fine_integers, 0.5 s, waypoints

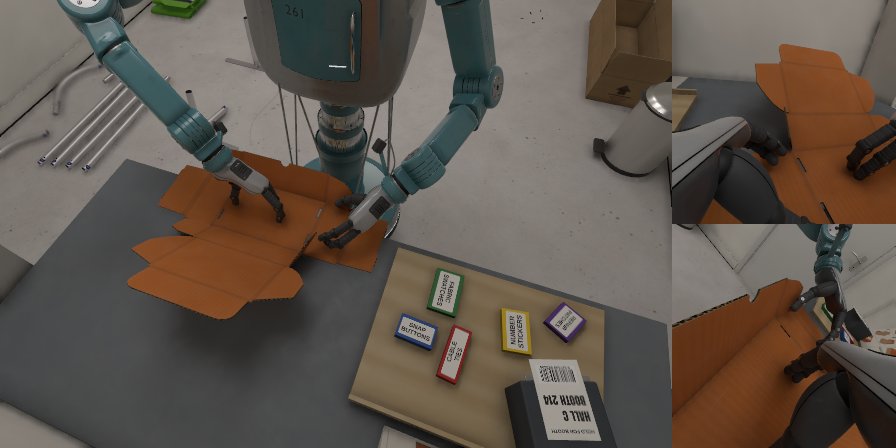R 456 -39 775, 15 1 -99, 2 100 2, 96, tips 15 -11 122, 21 106 124, 4 106 125. L 442 141 794, 3 -76 -64, -100 -3 -1, 81, tips 15 1 124, 21 -97 126, 4 -94 125. Base. Camera 855 321 1499, -49 -20 -85, -34 94 -3
45587,-3893,77469,261,29950,234,9600,1464,-1054,12236,2120,10591,12411,428,10596,12510,44204,14145,79390,17320,-16855,8108,8079,1494,57,12439,2105,-9657,12551,388,-9387,12506,0,0,0

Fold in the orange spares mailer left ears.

45225,-3974,76170,242,30106,35,9600,1962,-754,12331,2117,10578,12456,421,11053,12577,44278,15979,79343,17312,-16833,8086,8016,1501,24,12441,2104,-9486,12550,391,-9359,12506,13,4,2
